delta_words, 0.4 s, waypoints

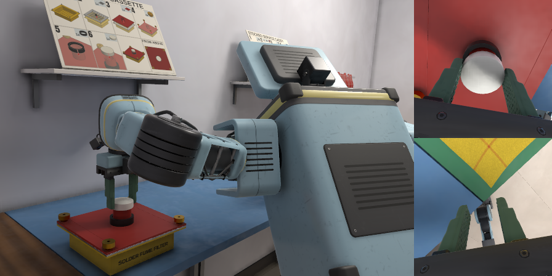R 400 320 1271, 1 100 0, 97 -1 26, 35. L -197 285 803, 0 100 0, 67 0 74, 52. Base. Camera 410, 1 15 99, 100 -4 0

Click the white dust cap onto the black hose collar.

R left 1 tipaway 0 L down 4 tipaway 0 close 9 B500500500
